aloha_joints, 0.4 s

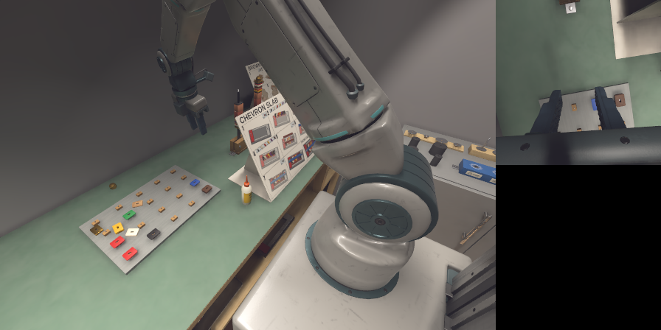R joints -8 40 -25 94 6 48 -100, 601 -129 196, -1 -20 -98, -100 8 -1, 39. Torso joints 586. Base. Camera 82 300 562, 46 -63 -62, -80 -60 1
[-0.146, 0.690, -0.430, 1.635, 0.097, 0.834, -1.745, 0.36, 0.586, 0.000, 0.000, 0.000]

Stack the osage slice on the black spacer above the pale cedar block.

[-0.286, 0.730, -0.398, 1.661, 0.171, 0.806, -1.581, 0.36, 0.586, 0.000, 0.000, 0.000]
